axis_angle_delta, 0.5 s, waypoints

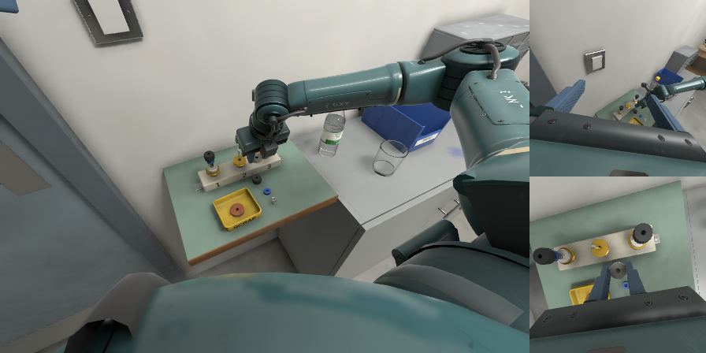R 494 -216 96, 36 0 -93, -1 -100 0, 28. L 435 90 476, 67 -67 -33, -73 -68 -10, 110. Base. Head -27 49. Camera 98 -36 511, 58 -30 -75, -46 -89 0

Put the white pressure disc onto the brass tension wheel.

right position: 4.9 3.1 1.9; rotation: 0.14 0.02 0.99 2.8; gripper: 2.1
left position: 0.0 0.0 0.0
